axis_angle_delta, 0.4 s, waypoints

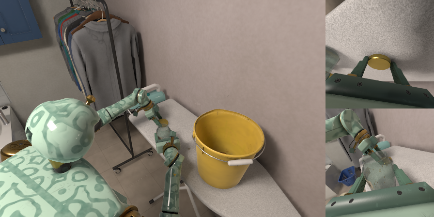R 622 23 877, 71 69 -17, 70 -72 0, 71. L 740 122 838, 26 -42 -87, 85 52 0, 63. Camera 1 -381 1576, 68 44 -59, 52 -85 -3

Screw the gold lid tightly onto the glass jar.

right position: 0.0 0.0 -0.1; rotation: -0.67 0.73 0.12 0.1; gripper: 6.1
left position: 0.0 -0.1 0.7; gripper: 5.3
